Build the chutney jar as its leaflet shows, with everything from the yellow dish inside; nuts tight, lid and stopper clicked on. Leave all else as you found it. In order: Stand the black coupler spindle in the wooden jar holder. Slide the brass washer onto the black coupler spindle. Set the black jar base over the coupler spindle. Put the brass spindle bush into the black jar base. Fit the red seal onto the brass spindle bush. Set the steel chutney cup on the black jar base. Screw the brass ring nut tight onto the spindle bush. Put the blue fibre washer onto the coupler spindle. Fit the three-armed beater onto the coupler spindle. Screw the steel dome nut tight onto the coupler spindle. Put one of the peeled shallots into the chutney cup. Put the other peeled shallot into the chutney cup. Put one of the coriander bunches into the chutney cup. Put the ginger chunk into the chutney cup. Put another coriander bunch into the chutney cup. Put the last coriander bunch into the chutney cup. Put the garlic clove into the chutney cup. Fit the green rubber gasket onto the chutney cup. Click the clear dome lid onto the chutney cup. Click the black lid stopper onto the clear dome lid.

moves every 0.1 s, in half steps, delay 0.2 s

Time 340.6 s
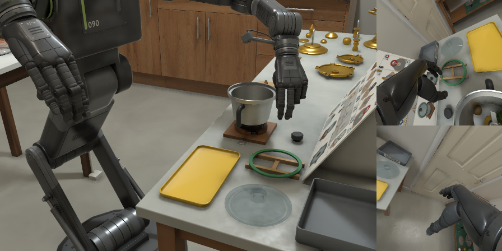C527 R444566403500600500576500435096t515488623i521606624m504606625r487607622l472604602e356552427 L558615489500600501507499600048t515484625i524422625m506421626r490460566l478461560e545560587

L504540493500538500500
L503536497499534499500
L500530500499526499500
L500522503500516500500
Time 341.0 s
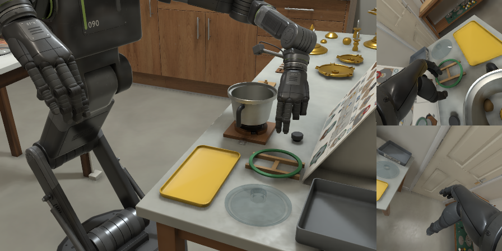C527 R444566403499600500576500435096t515488623i521606624m504606625r487607622l472604602e356552427 L559623486500600500534500594048t515484625i524422625m506421626r490460566l478461560e544566579

L500516503
L500510503
hold
hold
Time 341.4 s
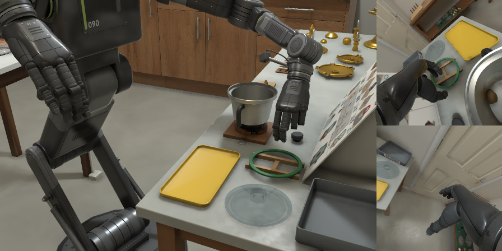C527 R444566403500600500576500435096t515488623i521606624m504606625r487607622l472604602e356552427 L559628486500600500543500590048t515484625i524422625m506421626r490460566l478461560e543568577

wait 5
L499496504
hold
hold
hold
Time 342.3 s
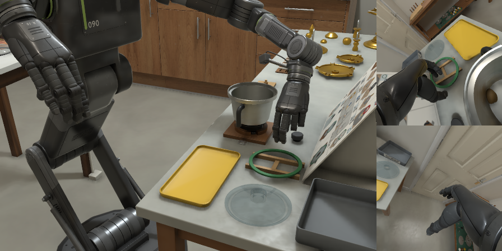C527 R444566403500600500576500435096t515488623i521606624m504606625r487607622l472604602e356552427 L559628487500600500543500590048t515484625i524422625m506421626r490460566l478461560e543568577

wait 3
L500508500500502500500t500493500i500505500m500506500
L500520500
L500534500499502499500t500493500i500505500e496510490
L500540500499502499500t500494500i500505500m500506500
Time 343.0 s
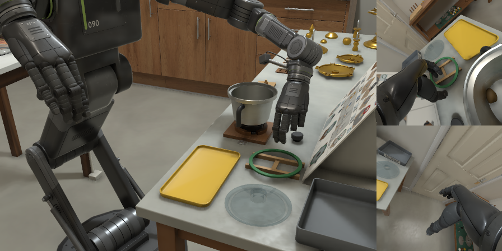C527 R444566403500600500576500435096t515488623i521606624m504606625r487607622l472604602e356552427 L559630486500600500543500590039t515480625i524425625m506425626r490460566l478461560e542569576

L500542500t500495500i500505500m500506500
L499536501t500494500i500505500m500506500
L500526503t500494499i500505500m500506499
L499514501t500494499i500505500m500506499
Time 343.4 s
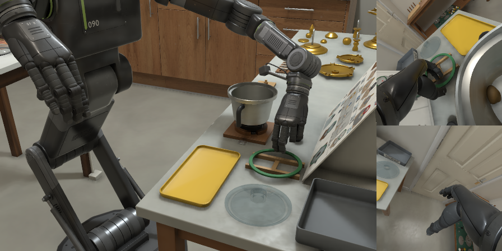C527 R444566403500600500576500435096t515488623i521606624m504606625r487607622l472604602e356552427 L559637486500600500544500590028t515474625i524430625m506431626r490460566l478461560e541571574

L500506503t500495500i500505500m500505500
Lt500497500i500505500m500504500
Lt500497500i500505500m500504500
Lt500495500i500505500m500505500
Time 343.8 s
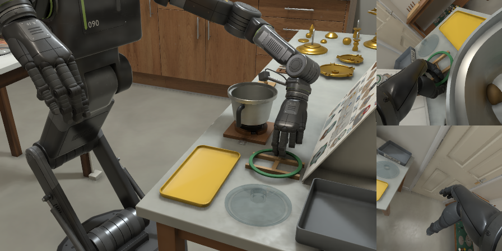C527 R444566403500600500576500435096t515488623i521606624m504606625r487607622l472604602e356552427 L559641486500600500544500590014t515467625i524437625m506438625r490460566l478461560e540573574

Li500505500m500505500
Lt500496500i500505500m500505500
Lt500501500i500506500m501500500
Lt500495498i499502499m500502499
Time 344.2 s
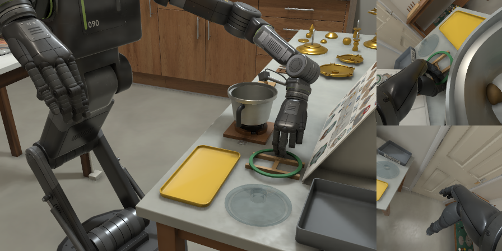C527 R444566403500600500576500435096t515488623i521606624m504606625r487607622l472604602e356552427 L559641486500600500544500590007t515464625i524442626m506443626r490460566l478461560e540573574

Lt501487496i499504498m500504498r500499498l501500498
Lt502481493i498505497m499507496r500500497
Lt501486495i499505498m500506497l501500497
Lt501487496i499506498r500500497l501500497
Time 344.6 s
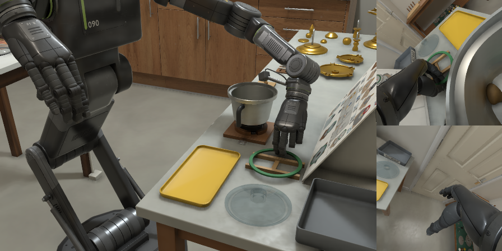C527 R444566403500600500576500435096t515488623i521606624m504606625r487607622l472604602e356552427 L559641486500600500544500590005t515463624i524443625m506443625r490460564l479461558e540573574

Lt501488496r500500497
L499492501l501500498
L499480501r500500497l500500498
L500456503500496500500
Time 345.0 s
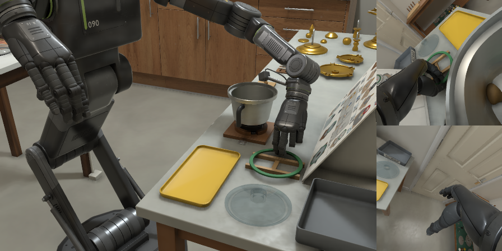C527 R444566403500600500576500435096t515488623i521606624m504606625r487607622l472604602e356552427 L559640486500600500544500590005t515463624i524443626m507443625r490460561l479461555e540573574

L499432504500486500500r500499497l500500498
L496416510500474500500e520454545
L493410518499466501500l500499498e520448557
L487410530499462501500t502486495i498507497m499507497r500499499
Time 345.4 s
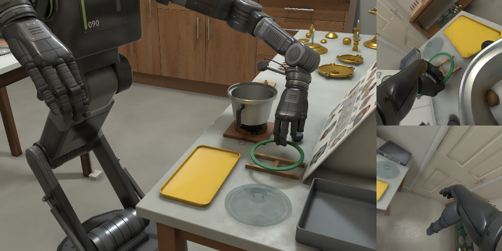C527 R444566403500600500576500435096t515488623i521606624m504606625r487607622l472604602e356552427 L559629486501600500536500593005t515463624i524443626m507443625r490460558l479461553e543567579

L480414540499462501500t502485495i498508497m499508497
L473422549500462500500t502483494i498509497m499509496r499499499l500499499
L469430557500462500500r499499499
L466440565500460503500l500499499
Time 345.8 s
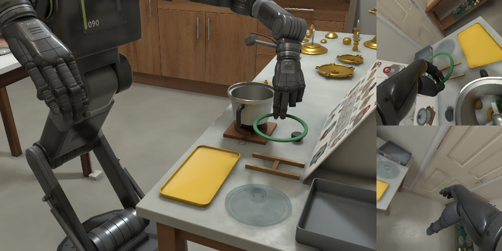C527 R444566403500600500576500435096t515488623i521606624m504606625r487607622l472604602e356552427 L556613492500600500513500599004t515462624i524443625m507443625r490459557l479460552e545559590

L462450572500460503500r500498499
L460460576501462501500
L458468582501462501500
L458478582501462501500
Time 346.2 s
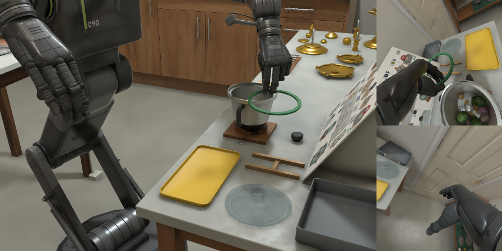C527 R444566403500600500576500435096t515488623i521606624m504606625r487607622l472604602e356552427 L548601508501600500483500598004t515462624i524443626m507443625r490457556l478459551e542551610

L456488583501460501500
L456498581500462500500
L458506579499462501500
L465514566501468501500
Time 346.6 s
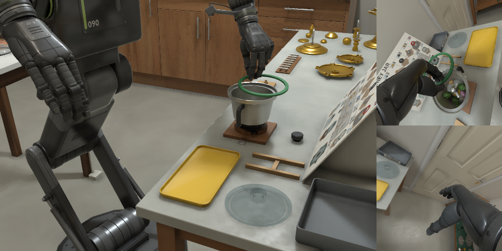C527 R444566403500600500576500435096t515488623i521606624m504606625r487607622l472604602e356552427 L539598524501600500457501590004t515462624i524443626m507443625r490457556l478459551e536548625

L477520545501476501500
L489524525501486501500
L496524510
L499516501
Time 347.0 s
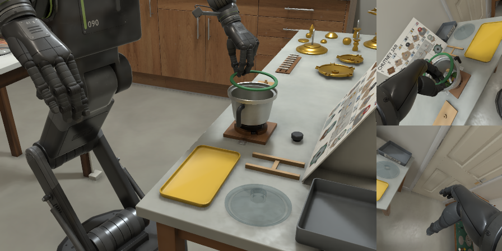C527 R444566403500600500576500435096t515488623i521606624m504606625r487607622l472604602e356552427 L533602534500600499441501581004t515462624i524443626m507443625r490457556l478459551e531547633

L500508500
hold
hold
hold
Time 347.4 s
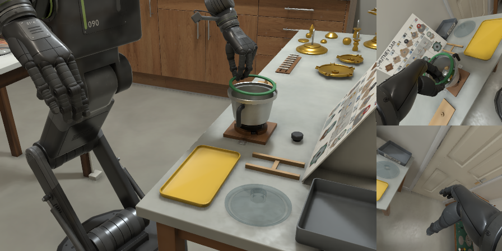C527 R444566403500600499576500435096t515488623i521606624m504606625r487607622l472604602e356552427 L533605535500600500441500581004t515462624i524443626m507443625r490457556l478459551e531548633

hold
hold
hold
L503500497
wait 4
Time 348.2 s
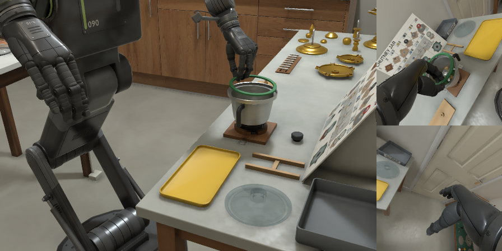C527 R444566403500600499576500435096t515488623i521606624m504606625r487607622l472604602e356552427 L533605534500600500441500581004t515462624i524443626m507443625r490457556l478459551e531548633

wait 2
L500498500501498501500
L500498500506498503500
L501498499508500506500
L503496497510500507500
L503496497511500508500
L501498499511500508500
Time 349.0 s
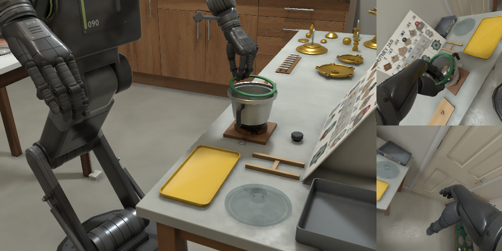C527 R444566403500600499576500435096t515488623i521606624m504606625r487607622l472604602e356552427 L533604534497600505441494580004t515462624i524443626m507443625r490457556l478459551e533548630

L500498500508500506500
L500498500507500504500
L501500501
L500504500
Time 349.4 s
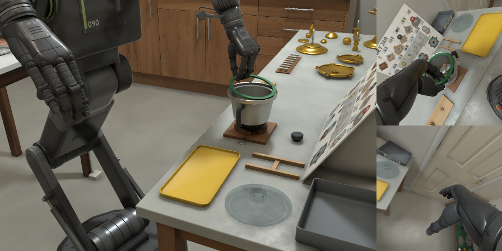C527 R444566403500600500576500435096t515488623i521606624m504606625r487607622l472604602e356552427 L533604534492599511441486580004t515462624i524443626m507443625r490457556l478459551e535549627

Le501492501
L500502500
L503500500497500500500
hold
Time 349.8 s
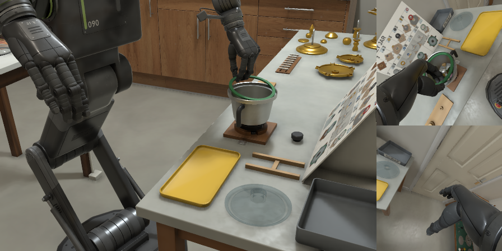C527 R444566403500600500576500435096t515488623i521606624m504606625r487607622l472604602e356552427 L533605534492599512441486580004t515462624i524443626m507443625r490457556l478459551e535548627

L501502499499500499500
L501502499499500499500
L501502499497500497500
L501504499496500496500
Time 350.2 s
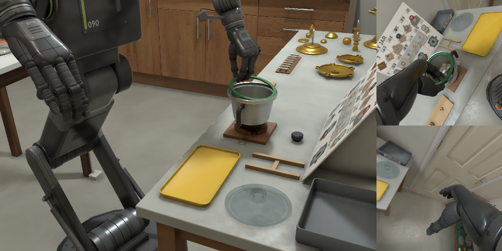C527 R444566403500600499576500435096t515488623i521606624m504606625r487607622l472604602e356552427 L534605534492599511441487580004t515462624i524443626m507443625r490457556l478459551e535548627

L500506500493500496500t502484494m499510495
L500508503493500496500
L499510504492500494500
L499510504493500493500
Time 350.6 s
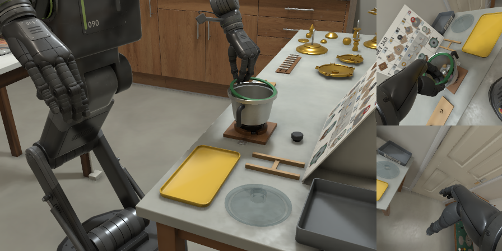C527 R444566403500600500576500435096t515488623i521606624m504606625r487607622l472604602e356552427 L534607534495600507441492580004t515463624i524443626m507444625r490457556l478459551e534548629

L499508501493500496500
L499506501494500497500
hold
hold
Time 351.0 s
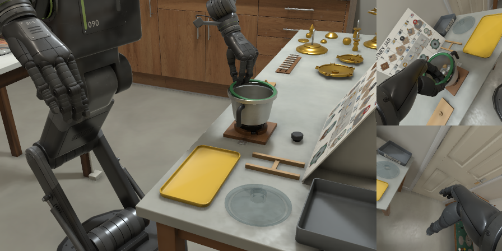C527 R444566403500600500576500435096t515488623i521606624m504606625r487607622l472604602e356552427 L533609534498600502441497581004t515463624i524443626m507444625r490457556l478459551e532549631

hold
Lt501492498i499504499m499505498
Lt501500500i500501500m500501500
Lt500501500i500499500m500499500
Lt500501500i500498500m500498500
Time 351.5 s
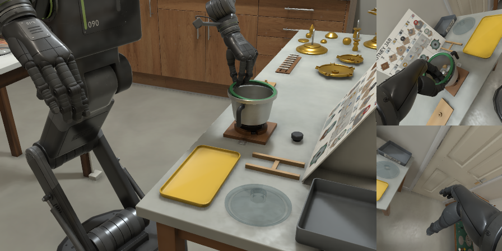C527 R444566403500600500576500435096t515488623i521606624m504606625r487607622l472604602e356552427 L533609534499600501441498580005t515463624i524443626m507443625r490457556l478459551e532549631

Lt500501499i500498499m500497499
Lt500502500i500497500m500497500
Lt500504500i500496500m500496500r500502504l500501503
Li500497500r500501503
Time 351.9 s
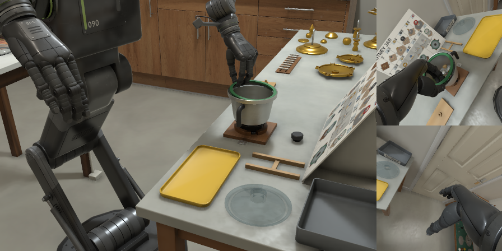C527 R444566403500600499576500435096t515488623i521606624m504606625r487607622l472604602e356552427 L533609534499600502441498580009t516465624i524441625m507441625r490457556l478459551e532548631

Lr500502507l501502506
Lr500501504l501501504
Lr500500504l500500502
Lr500500502l500500502
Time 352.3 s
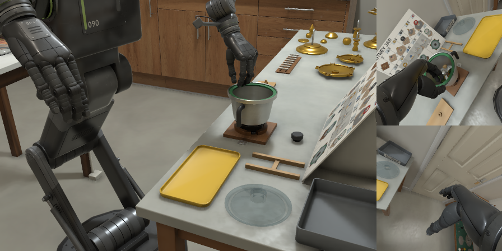C527 R444566403500600500576500435096t515488623i521606624m504606625r487607622l472604602e356552427 L533609534499600501441498580016t516469625i524437625m507438625r490459561l478460555e532548631

Lt499500500r500500502
Lr500500502
Lr500500502l501500502
L501496501t500502500i500498500m500498500r500501501
L500488500t500508500i500492500m500492500r500501501
L500476497t500513500i500487500m500487500
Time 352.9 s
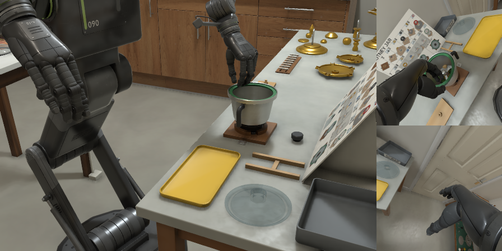C527 R444566403500600500576500435096t515488623i521606624m504606625r487607622l472604602e356552427 L533609534499600502441498580017t515469625i524437625m507437625r490459565l479461559e532548631

L501466476t500517500i500483500m500483500
L503464452t500518500i500482500m500482500
L503476421500502500500t500519500i500482500m500482500
L503492398t500515500i500487500m500486500
